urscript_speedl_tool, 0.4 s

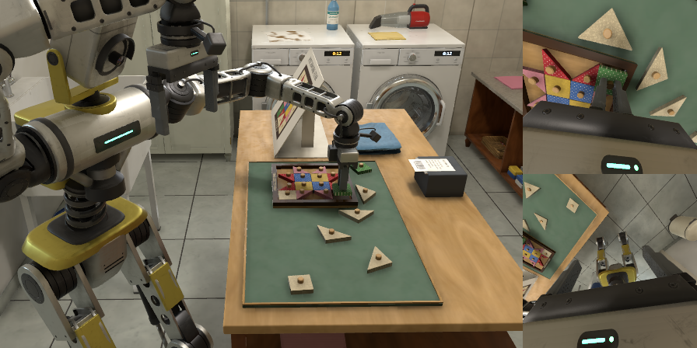R -123 305 770, 0 100 0, -56 0 -83, 110. L 221 680 1201, 0 100 0, 5 0 -100, 12. Base. Camera 743, 0 48 88, 100 1 0

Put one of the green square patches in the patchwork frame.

speedl(in_tool([0.000, 0.000, 0.000, 0.00, 0.00, 0.00]), a=5) # right
rq_move(0) # right
speedl(in_tool([0.000, 0.000, 0.007, 0.00, 0.00, 0.00]), a=5) # left
rq_move(254) # left
set_base([0.000, 0.000, 0.000])
